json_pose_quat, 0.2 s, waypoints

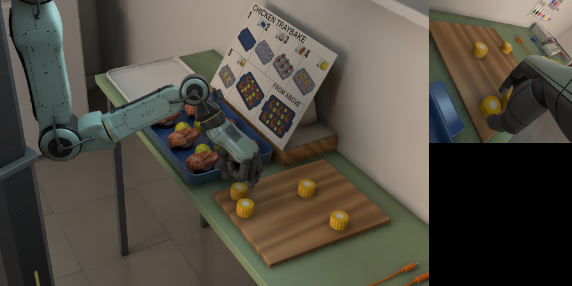R 374 -330 924, 0 1 -100, 16 -99 -1, 32, tips 19 21 149, 19 91 150, 8 53 90, -13 48 79. Base. Camera -662 -1079 1900, 64 52 -56, 64 -77 2
{"arm": {"position": [0.374, -0.330, 0.924], "rotation": [0.003, -0.997, -0.082, -0.001], "gripper": 0.032, "thumb": [0.019, 0.021, 0.149], "index": [0.019, 0.091, 0.150], "middle": [0.008, 0.053, 0.090], "ring": [-0.013, 0.048, 0.079]}, "base": [0.000, 0.000, 0.000]}

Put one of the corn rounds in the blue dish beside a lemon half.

{"arm": {"position": [0.377, -0.331, 0.904], "rotation": [0.002, -0.997, -0.082, -0.001], "gripper": 0.035, "thumb": [0.019, 0.019, 0.149], "index": [0.019, 0.094, 0.150], "ring": [-0.013, 0.049, 0.079]}, "base": [0.000, 0.000, -0.001]}
